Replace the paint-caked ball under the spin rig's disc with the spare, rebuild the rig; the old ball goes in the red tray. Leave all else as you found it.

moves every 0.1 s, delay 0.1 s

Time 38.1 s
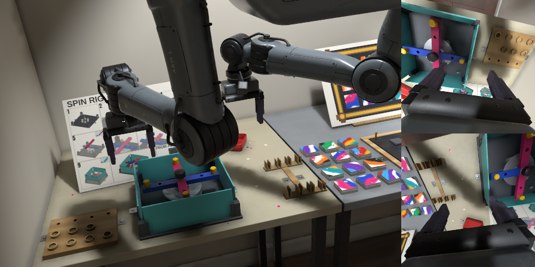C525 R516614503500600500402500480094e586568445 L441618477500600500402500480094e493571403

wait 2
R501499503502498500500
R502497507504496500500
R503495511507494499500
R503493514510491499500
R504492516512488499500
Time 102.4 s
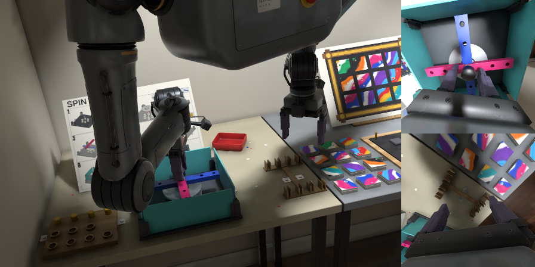C525 R559630502500600500583500444094e615522540 L469639485500600500478500402046e455589398

L500500500500554500500
L500500500500553500500
L500499500500553500500
L500500500500553500500
L500500500500553500500
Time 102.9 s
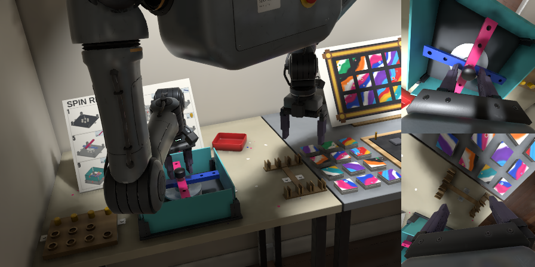C525 R559630502500600500583500444094e615522540 L469639485500600500405500468046e461589395

L500500500500553500500
L500500500499553500500
L500500500499553500500
L500500500500553500500
L500500500500553500500
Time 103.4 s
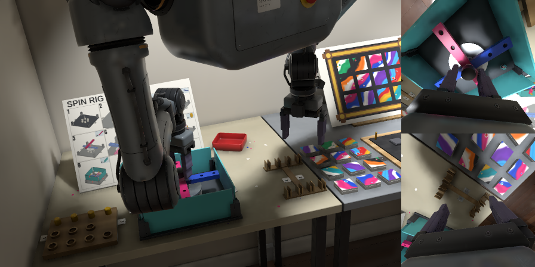C525 R559630502500600500583500444094e615522540 L469639486500600500423500564046e467589396

L500500500500553500500
L500500500500553500500
L500500500500554500500
L500500500500553500500
L500500500500553500500
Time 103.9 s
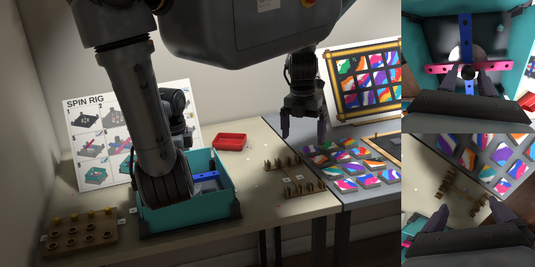C525 R559630502500600500583500444094e615522540 L469639485500600500515500599046e473589399

L500500500500553500500
L500500500500550500460
L500500500500532500460
L500500500500512500460
hold
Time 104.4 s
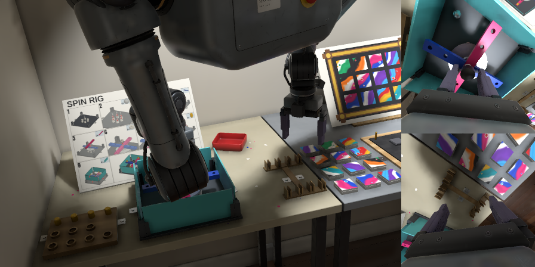C525 R559630502500600500583500444094e615522540 L469639485500600500586500551046e479588404

hold
L500500500500499500463
hold
L501500501500500500500
hold
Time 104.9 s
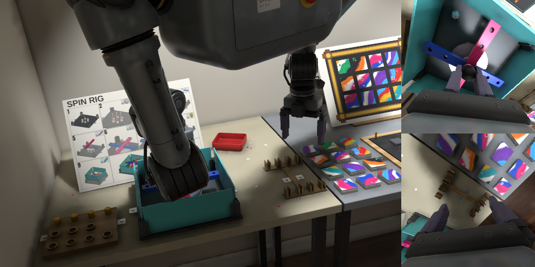C525 R559630502500600500583500444094e615522540 L469639485500600500587500549031e479588404

hold
L501500501500477500500
L501500501500454500500
L501500501500447500500
L501499501500446500500
L501499501500446500500
